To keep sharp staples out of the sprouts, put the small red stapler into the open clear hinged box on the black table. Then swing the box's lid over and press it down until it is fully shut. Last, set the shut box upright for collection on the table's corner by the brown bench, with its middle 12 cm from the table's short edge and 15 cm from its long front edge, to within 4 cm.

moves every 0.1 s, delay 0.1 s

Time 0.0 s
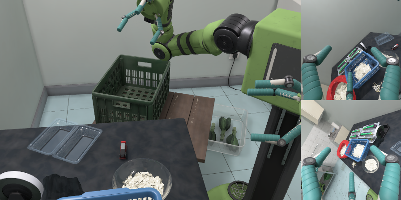C537 R491581435460532414417526549102e516629507 L545582355402510517518520596102e638633326

hold
R499506500501499499500
R498515500503498498500
R495532501506496496500
R491550501509495494500
R488565501512493492500
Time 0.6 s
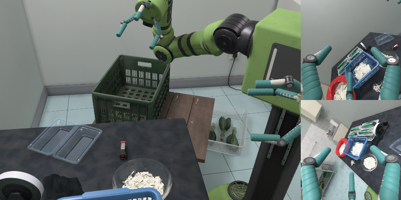C537 R489589436464538415416526547102e519633506 L545582355402510517518520596102e638633326

R487573501514492491500
R488576502514491491500
R488577502515491491500
R488578503515491490500
R488577503515491490500
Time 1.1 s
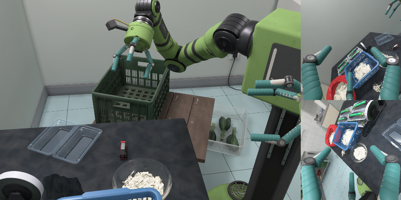C537 R484620436480558421414528542102e529643506 L545582355402510517518520596102e638633326

R488577503515492490500e512502506
R488576503515492491500e507499506
R489574502513493492500
R489570501511494493500
R491565500508495495500
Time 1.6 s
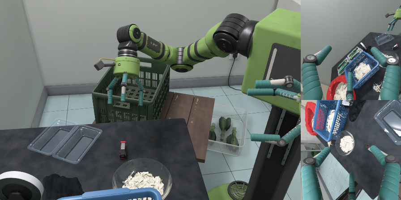C537 R479650437498573432413532538102e532643508 L545582355402511516518520596102e638633326

R492559499506497497500
R494552498
R496545497
R497534497
R498524498
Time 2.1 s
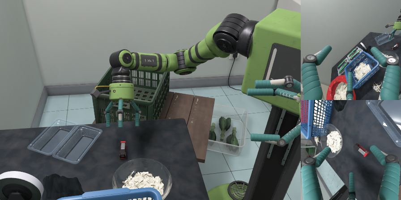C537 R477671436502577436413533536102e534646506 L545582355402511516518520596102e638633326

R498514499
hold
hold
hold
R500501500500500500490
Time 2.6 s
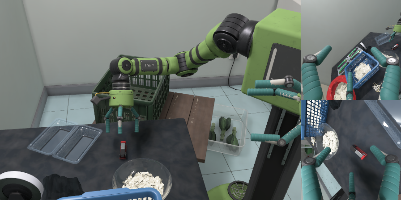C537 R476675436501577436413532537102e535647505 L545582355402510517518520596102e638633326

R501505498
R501510496500499500470
R501519493
R500527490500498500475
R501530489
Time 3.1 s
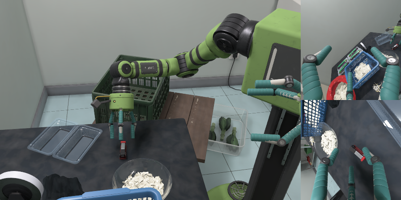C537 R477680434502577436412532536058e535648504 L545582355402510517518520596102e638633326

R501528489500498500500
R501521491
R501514494
R500507497
hold
